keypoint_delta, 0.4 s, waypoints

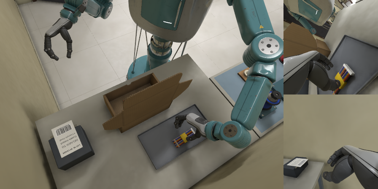R -267 566 451, 21 67 -71, -92 -12 -38, 28, tips 15 25 124, 21 68 125, 4 69 125. L 217 706 206, -29 94 -18, 52 -1 -86, 46, tips 16 -16 124, 21 -77 125, 4 -77 125. Base. Camera 742, 6 88 46, 100 -7 0

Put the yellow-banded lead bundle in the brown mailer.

R500500500504500502496499498t500500500i500499500m500500500 L510509481497500505502500498t499499500i500500501m500500500
